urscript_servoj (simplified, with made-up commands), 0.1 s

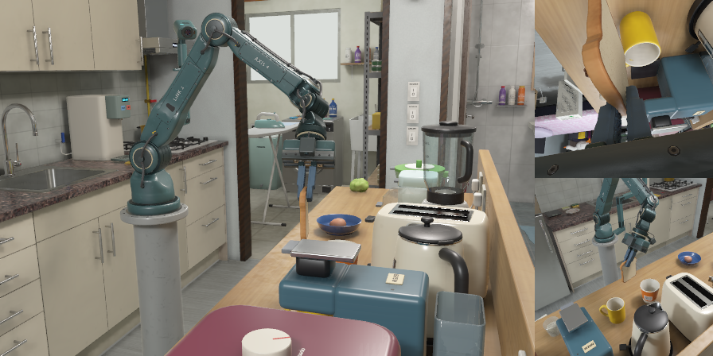R joints 14 29 105 48 35 55, 380 -281 229, -14 -59 -79, 98 -21 -2, 8. Camera 301 -1339 483, 0 98 -20, 100 -1 -2
servoj([0.2483, 0.5058, 1.8248, 0.8361, 0.6038, 0.9624])
rq_move(237)

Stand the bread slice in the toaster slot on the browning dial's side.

servoj([0.2553, 0.4893, 1.6890, 0.7765, 0.6996, 0.8065])
rq_move(235)
